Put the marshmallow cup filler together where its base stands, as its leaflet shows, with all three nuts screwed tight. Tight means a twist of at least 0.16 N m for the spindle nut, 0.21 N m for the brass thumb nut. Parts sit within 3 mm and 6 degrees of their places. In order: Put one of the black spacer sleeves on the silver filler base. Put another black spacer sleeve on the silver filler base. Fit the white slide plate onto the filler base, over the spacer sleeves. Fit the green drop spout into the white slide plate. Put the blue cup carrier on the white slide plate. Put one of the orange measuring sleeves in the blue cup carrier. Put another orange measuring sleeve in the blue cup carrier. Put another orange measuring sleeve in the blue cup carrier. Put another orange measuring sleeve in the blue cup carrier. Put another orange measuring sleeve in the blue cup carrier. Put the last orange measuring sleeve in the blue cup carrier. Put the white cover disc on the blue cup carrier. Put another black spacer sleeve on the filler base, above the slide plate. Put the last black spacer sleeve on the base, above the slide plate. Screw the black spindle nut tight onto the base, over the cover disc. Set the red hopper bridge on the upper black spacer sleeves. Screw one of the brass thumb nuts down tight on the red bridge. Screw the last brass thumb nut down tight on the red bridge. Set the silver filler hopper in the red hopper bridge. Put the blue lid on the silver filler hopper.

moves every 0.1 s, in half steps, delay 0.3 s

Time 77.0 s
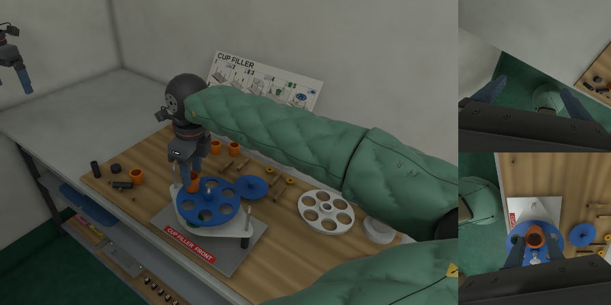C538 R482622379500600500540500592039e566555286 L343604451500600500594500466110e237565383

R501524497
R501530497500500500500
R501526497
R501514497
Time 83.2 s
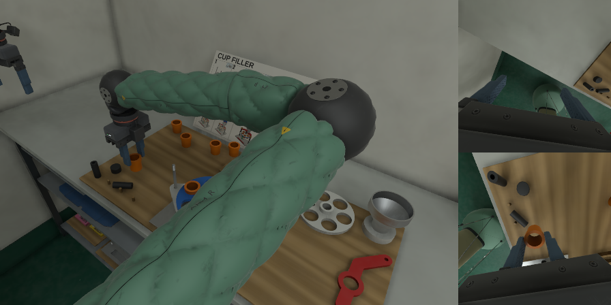C538 R438631409500600500557499582039e536549332 L343604451500600500594500466110e237565383

R576440427498508501500e553492417
R584458419500508500500e560506407
R590474413500508500500e561514398
R592492412498508501500
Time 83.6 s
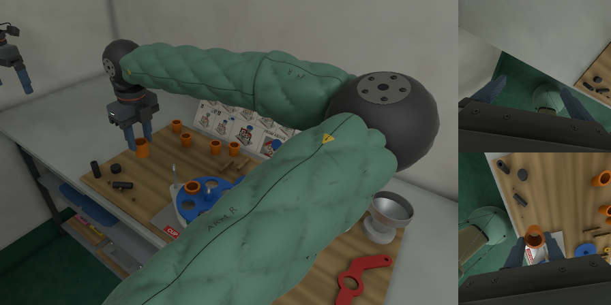C538 R447614400500600501560499580039e545542317 L343604451500600500594500466110e237565383

R592510412497508499500
R591526414499506498500e553548395
R589538415500506500500e548554393
R575548429e536554412
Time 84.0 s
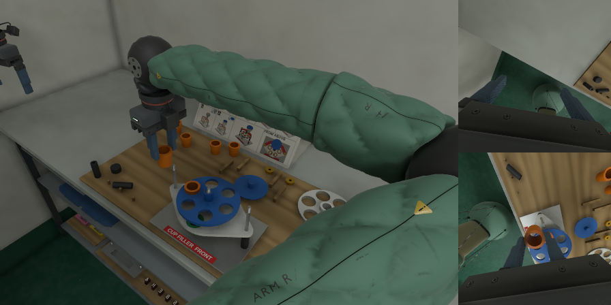C538 R468606381499600501566500575039e559544292 L343603450500600500594500466110e237565383

R556552446
R532544468499502498500
R513532484
R502516495
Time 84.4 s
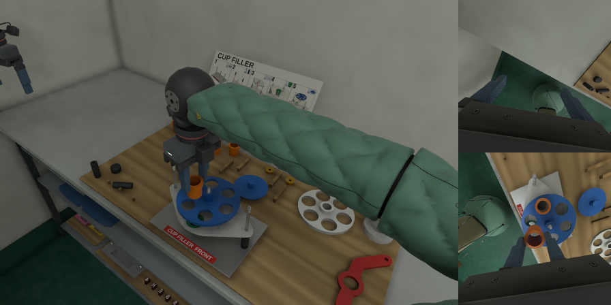C538 R486614363499600501569500573039e570555268 L343603450500600500594500466110e237565383

hold
hold
hold
hold
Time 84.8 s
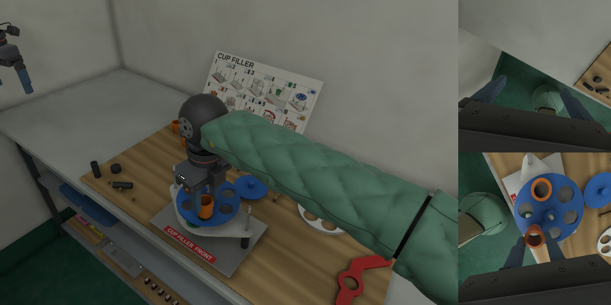C538 R491622359500600500569500572039e572560263 L343604451500600500594500466110e237565384

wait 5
R501500497
R500504496498500501500
R500506496
R501508497
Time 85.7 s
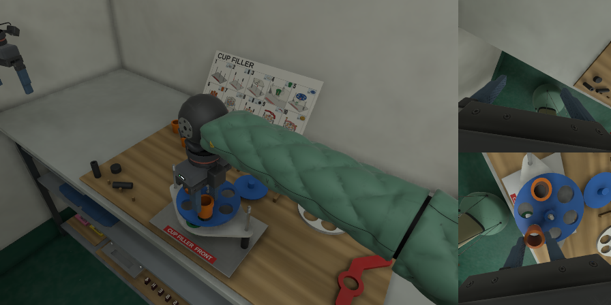C538 R491622359500600501569499572039e572560262 L343603451500600500594500466110e237565383

R499510498
R499512498
R499522498
R501530497
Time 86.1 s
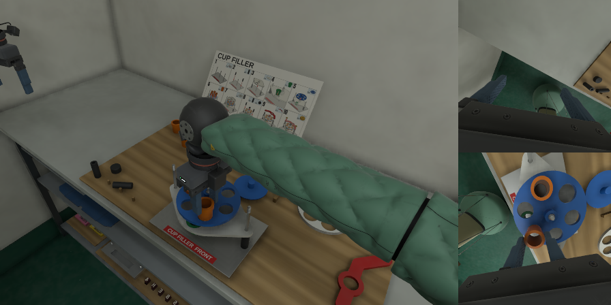C538 R491624359500600500569500572039e572561263 L343603451500600500594500466110e237565383

R501526497
R499514498e499500509
R499504498
hold
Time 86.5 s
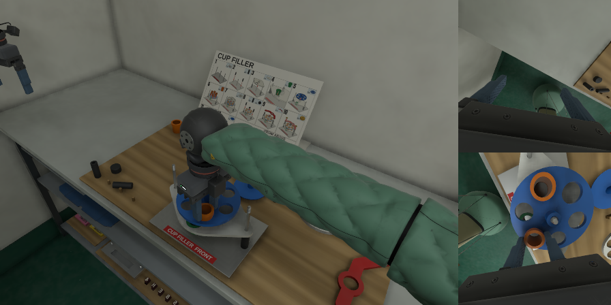C538 R491629359500600499569500572039e573563263 L343603451500600500594500466110e237565383

hold
hold
R501498497500500500510
hold
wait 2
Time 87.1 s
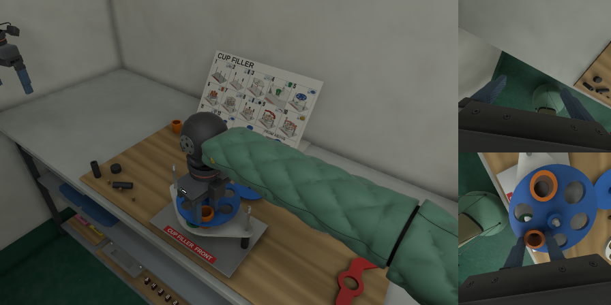C538 R491631359500600500569500572039e573563264 L343603451500600500594500466110e237566383

R499488498
R499474498
R500458506
R504442520
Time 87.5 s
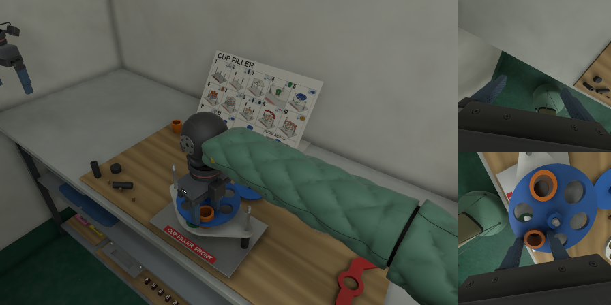C538 R491631359500600499569500572049e573563263 L343603451500600500594500466110e237566383

R509440544e488470535
R516456567e484470552
R521476591e481478570
R524494609502500499500e477486584
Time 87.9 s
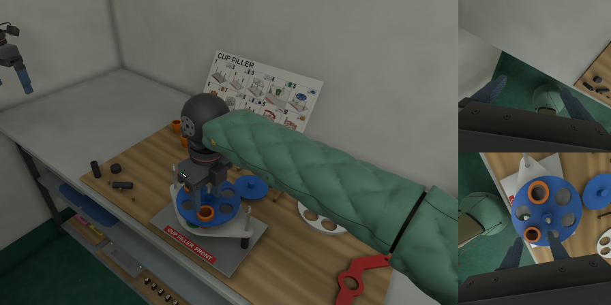C538 R492621363500600500569500572049e572561264 L343603451500600500594500466110e237566383

R525508617502500499503e474492592
R526518619e471500595
R526526619e468508599
R524534615e466512598
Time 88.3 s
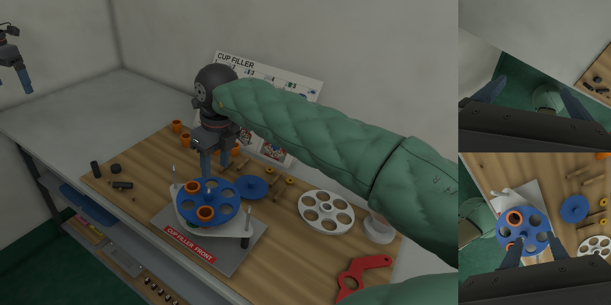C538 R496617381500600500569501572049e568555277 L343604451500600500594500466110e237566384

R524538615e463518596
R525542613e460524595
R525546613e458530594
R525552611e452534596
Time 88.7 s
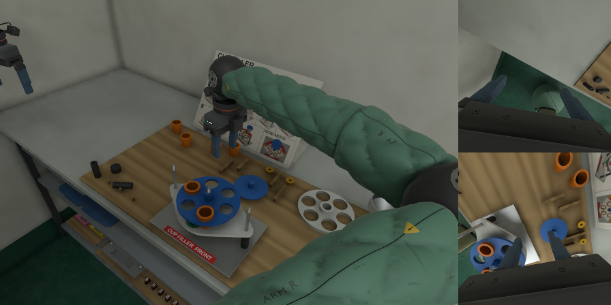C538 R502623410500600499569501572052e562555296 L343604451500600500594500466110e237565383

R524556604e451540593
R522556593e452544586
R517548569e460540568
R510538541
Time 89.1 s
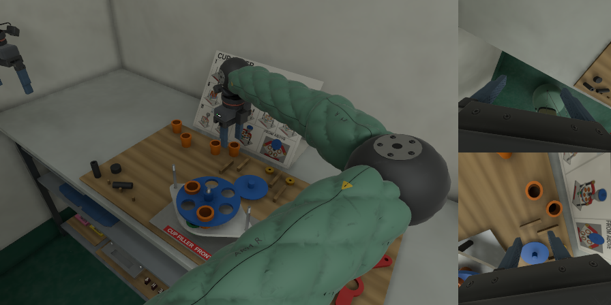C538 R507634435500600499569501572052e553560315 L343604451500600500594500466110e237566383

R507522517
R503508503
hold
hold
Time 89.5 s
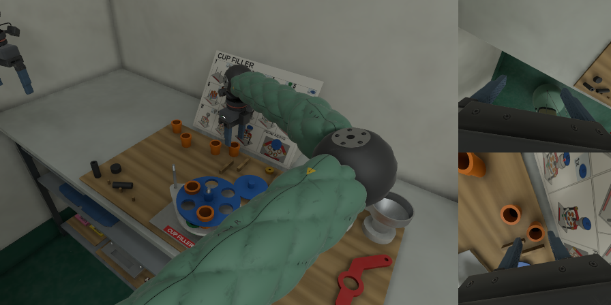C538 R510644448500600499569501572052e546566328 L343604451500600500594500466110e237565383

hold
R501510497
R501520497503500501500
R501522497
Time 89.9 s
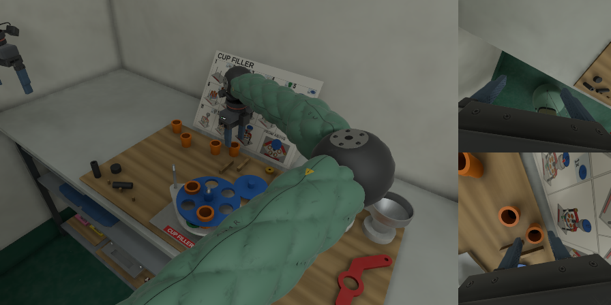C538 R510645449500600500569500572052e546567328 L343603451500600500594500466110e237565383

R501516497
R501508497
hold
hold
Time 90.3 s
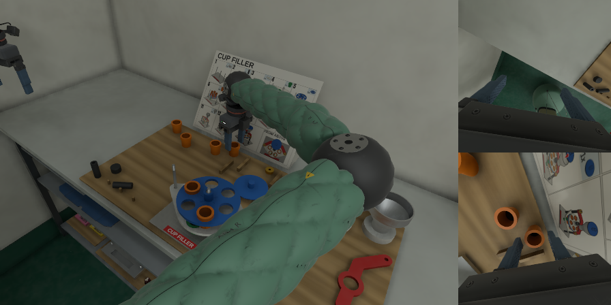C538 R510649449500600501569500572052e546569328 L343604451500600500594500466110e237565383

R501496497500500500483
hold
R499498498
hold
hold
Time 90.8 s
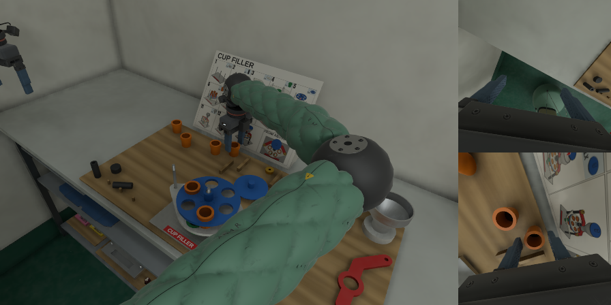C538 R510650449500600501569500572048e546570328 L343604451500600500594500466110e237565383

R501498497500500500494
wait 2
R500486496
R501474491
R499454477500498500500
R498440456
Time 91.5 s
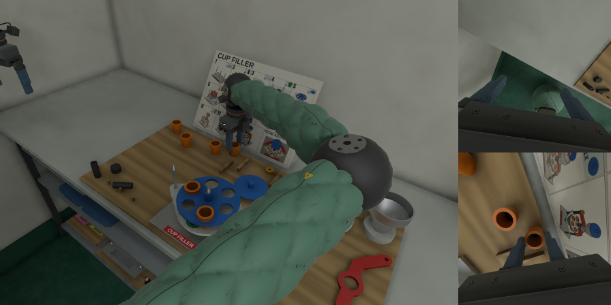C538 R510650449500600501569500572039e546570329 L343604451500600500594500466110e237565383

R496432431500496500500e522470459
R494434410500492500500e530468445
R492438400498492501500
R494442397498492501500
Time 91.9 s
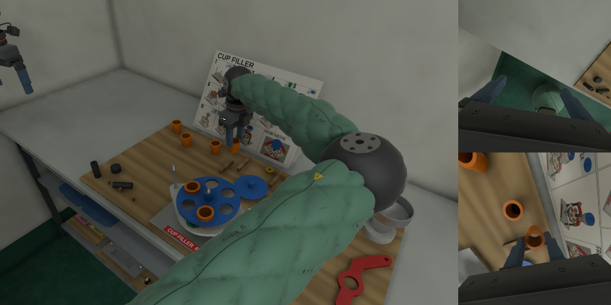C538 R509641444500600501569499573039e549566324 L343604451500600500594500466110e237565383

R494450393498490501500
R493456391498490501500e532490429
R492460389498492501500e528488429
R492464387498492501500
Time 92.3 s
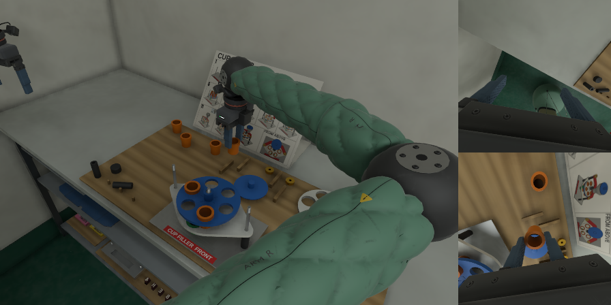C538 R508630427500600501565499576039e558559307 L343603450500600500594500466110e237565383

R492472387498492501500
R492480389498492501500
R494496403498494501500e518510441
R495510427
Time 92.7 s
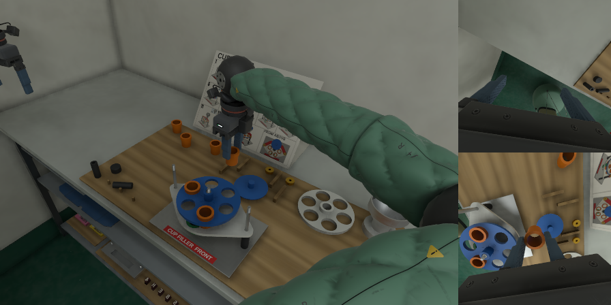C538 R506620403500600501560499580039e565556288 L343604451500600500594500466110e237566383

R497518454
R498520479
R499512492
hold
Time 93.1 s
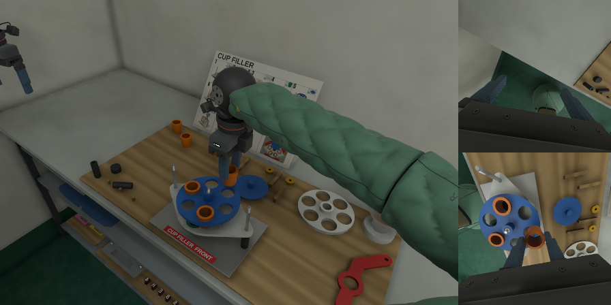C538 R504619380500600501555499583039e570559272 L343603450500600500594500466110e237565383

hold
hold
hold
hold
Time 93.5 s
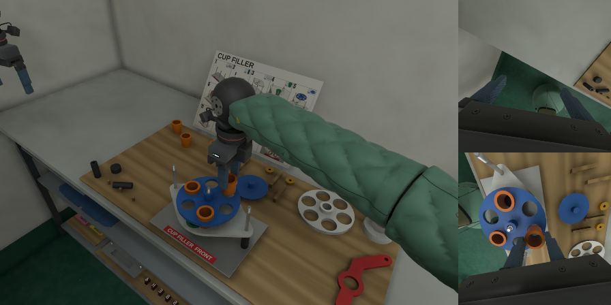C538 R504622377500600500556500583039e571560270 L343604451500600500594500466110e237565384

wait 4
R499502498
R499506498499500503500
R499508498
R501506497
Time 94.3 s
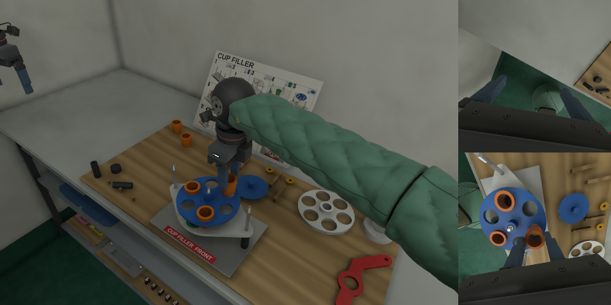C538 R504622377500600500555500583039e571560270 L343603451500600500594500466110e237565383

R501508497
R499512498
R499522498
R499530498
